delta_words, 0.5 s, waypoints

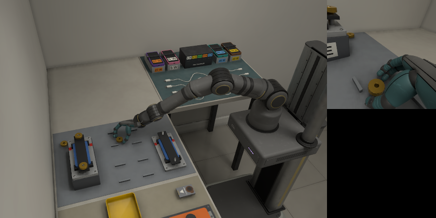R -161 973 941, -37 83 -42, -76 -1 65, 43, tips 13 11 104, 20 68 105, 5 67 105. Base. Camera 988, 3 64 77, 100 -4 0

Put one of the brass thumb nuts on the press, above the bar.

R down 3 near 1 tipaway 0 close 21t500512500i500488500m500489500 B500500500
